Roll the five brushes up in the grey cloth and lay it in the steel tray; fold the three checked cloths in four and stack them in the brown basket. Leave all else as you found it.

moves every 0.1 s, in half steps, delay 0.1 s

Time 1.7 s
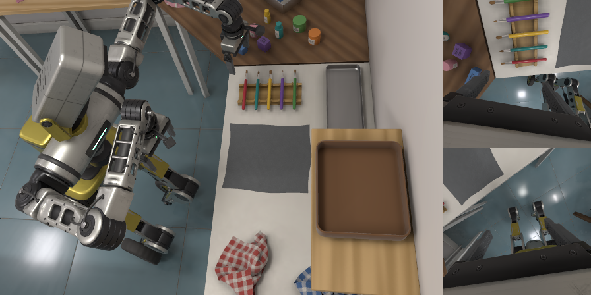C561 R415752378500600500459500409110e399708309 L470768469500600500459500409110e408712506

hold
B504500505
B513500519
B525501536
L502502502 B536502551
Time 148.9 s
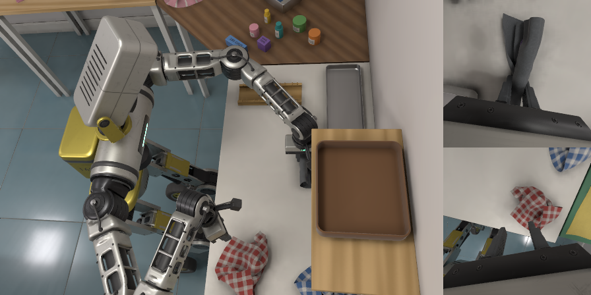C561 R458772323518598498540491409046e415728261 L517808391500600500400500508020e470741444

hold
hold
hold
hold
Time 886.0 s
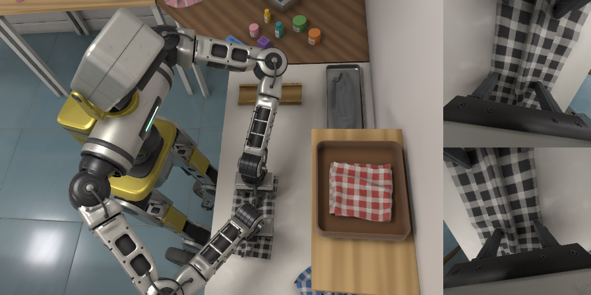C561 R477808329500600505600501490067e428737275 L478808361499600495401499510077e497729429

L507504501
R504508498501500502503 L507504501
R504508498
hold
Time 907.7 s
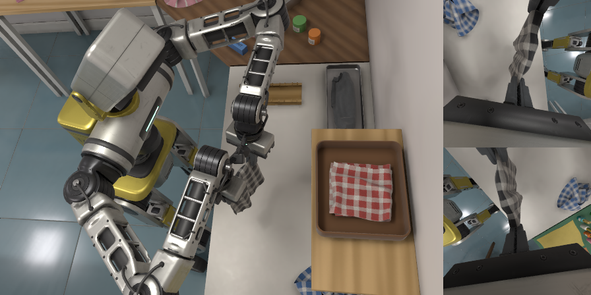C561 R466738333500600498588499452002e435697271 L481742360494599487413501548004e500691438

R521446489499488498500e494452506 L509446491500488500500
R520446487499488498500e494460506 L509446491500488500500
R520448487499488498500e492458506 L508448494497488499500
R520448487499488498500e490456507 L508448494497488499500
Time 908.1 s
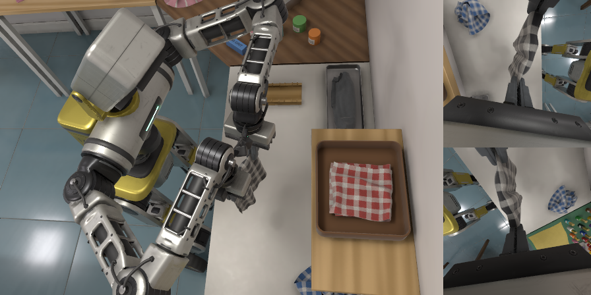C561 R470727331501600497592498460002e433687272 L483730359496599486408502540004e499684437

R521448489499488498500e489454510 L510448493499486498500
R523450488499488498500e493460513 L511450492499488498500
R527452488499488498500e496466514 L514452493498488496500
R532456488500488496500e497468515 L521456493498488496500
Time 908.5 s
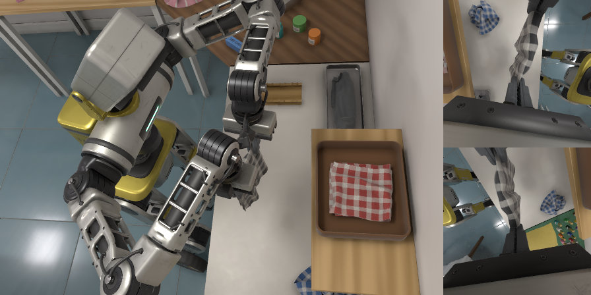C561 R475715328502600497595497469002e431678274 L485718357498599484405503531004e497678436

R536460488499488494500e501474515 L527460490498488496500
R543464487499490494500e511484517 L531464490499488494500
R548468488499490494500e510480519 L536468490498490492500
R551470489498490492500e505474522 L540470490498490492500
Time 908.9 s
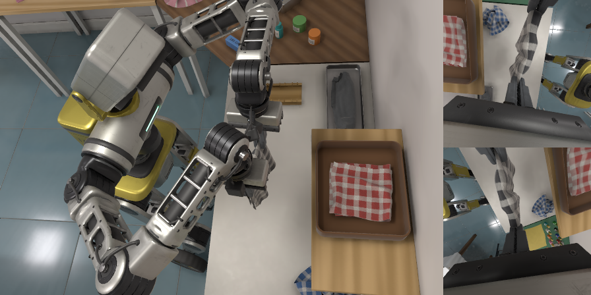C561 R483706325506600497597494477002e432673278 L490709356503599483403507522004e495674434

R551472489498490492500e509480522 L540472490499488494500
R552472486498490492500e516488521 L540472490499490494500
R553474488498490492500e518492522 L542474489498490492500
R553478490498492492500e519496524 L545478492498492492500
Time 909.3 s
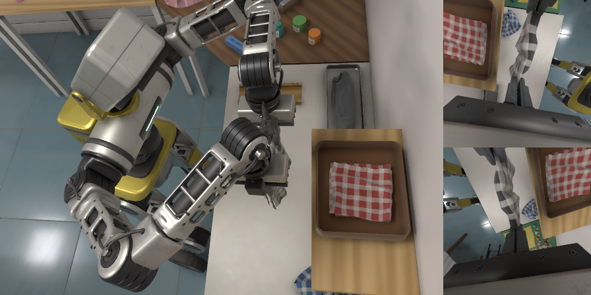C561 R494700323511599497598488485002e434668283 L499703353509598483402512515004e493671432

R553484490498494492500e520498525 L548482493498494492500
R554488492498496492500 L550488492498496492500
R553492493498498492500 L550494492499496494500
R546498494499498494500 L546498494499498494500
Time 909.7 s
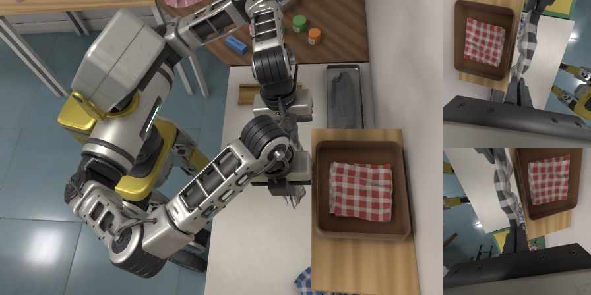C561 R507695321517598496598483490002e440668290 L510699351516597482402518510004e493670428

R538500496500500496500 L538500496
R528500497500500496500 L526500498500500496500
R515500499 L517500498
R506500499
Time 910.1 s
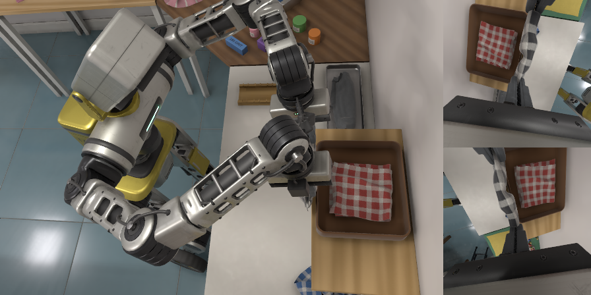C561 R515695320520598496598480491002e443668293 L517698351518597482403520510004e493670427

hold
hold
hold
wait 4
R504500498 L503500501
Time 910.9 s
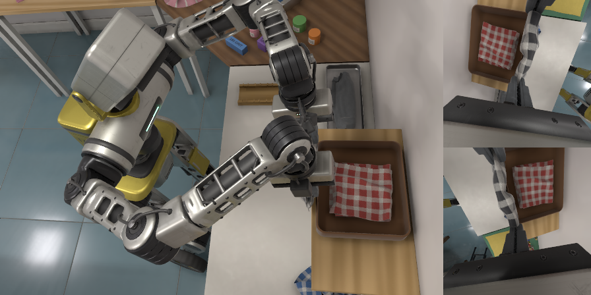C561 R515695320520598496597479491002e444669293 L518698350519597482403521510004e493671426

R506502499 L506502499499498498500
R512504501501500497500 L512504498501498497500
R517506498500500496500 L515506499501498497500
R520508496502498495500 L519506497500498496500
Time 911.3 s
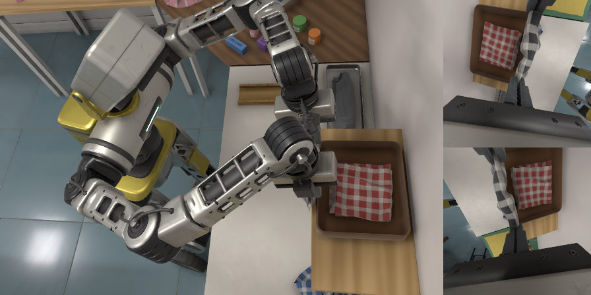C561 R518696319522597496597478491002e444669294 L520699350520596482403522509004e493671426

R526510498501498493500 L525508496499500494500
R528510497501500493500 L527510495501500493500
R528512497499500494500 L528510497501498493500
R528512497501498493500 L528510497499498494500
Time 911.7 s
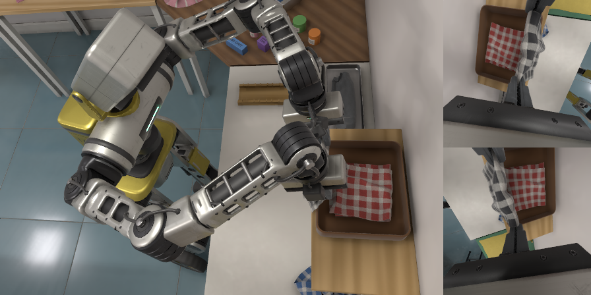C561 R523698319526597497596474491002e446671295 L525701349524595483404526509004e493672425

R529512498501498493500 L528510497499498494500
R530512498501498493500e506504508 L528512497501498493500
R528514497501498493500 L526512498501498493500
R525514496501498493500 L523512497501498493500
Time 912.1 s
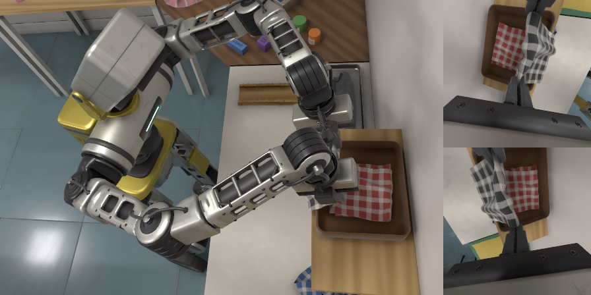C561 R529701318531595498595469493002e448673297 L531703349529594483405531507004e494673423

R526516498501498493500 L523514497498498492500e502500499
R526518498501498493500 L523516497498496492500
R524518499501498493500 L521514498501496493500
R524518499501496493500 L521516498501498493500
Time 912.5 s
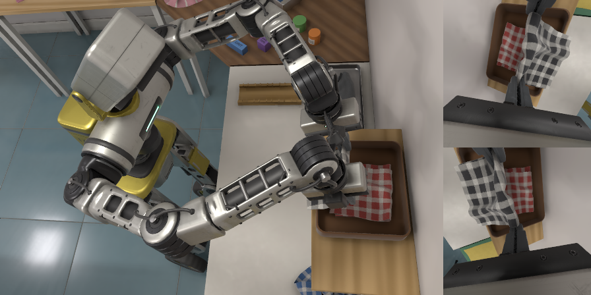C561 R535705318535593499593465494002e449675297 L536707348534592484407536505004e494674423

R525518496501496493500 L523516497501498493500
R524518499501498493500 L521518498499498494500
R524518499501498493500 L521516498499498494500
R523518497501498493500 L521516498499496494500
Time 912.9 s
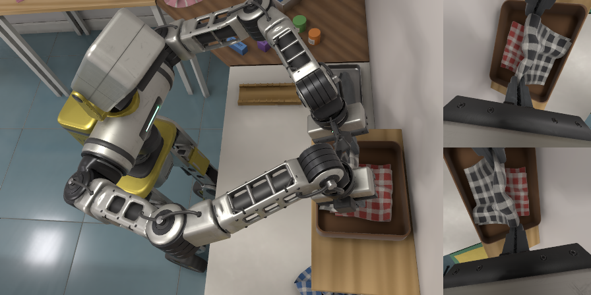C561 R540709317540592500592460496002e451678298 L541710348539591484408540504004e495676422

R523520497502496495500 L521516498502496495500
R524520499502496495500 L521518498502498495500
R524518499500498496500 L521518498500498496500
R524518499500498496500 L520516499500496496500
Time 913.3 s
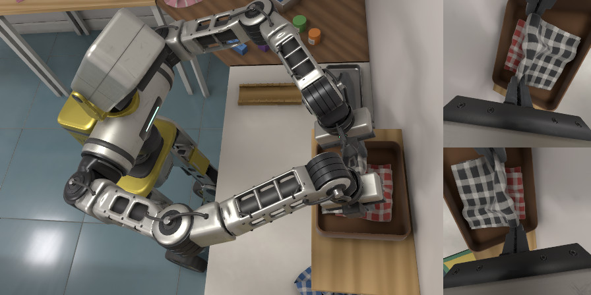C561 R545713317544590502590456497002e453681299 L546714347543589486410543503004e495678421

R523520497502496495500 L520516499500496496500
R521520498502496495500 L519518497500498496500
R519522497500498496500 L517520498500498496500
R518522500500498496500 L515520499500498496500
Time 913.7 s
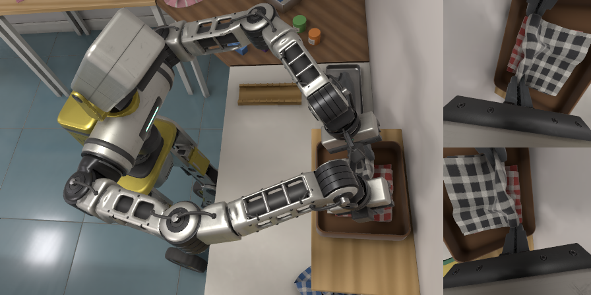C561 R550717316547588504588453499002e455685301 L550718347545588487411546501004e496680419

R515522499501498497500 L515520499500498496500
R513518500501498497500 L511518499501498497500
R511514499 L509514500
R508512498502498499500 L506510499499498498500
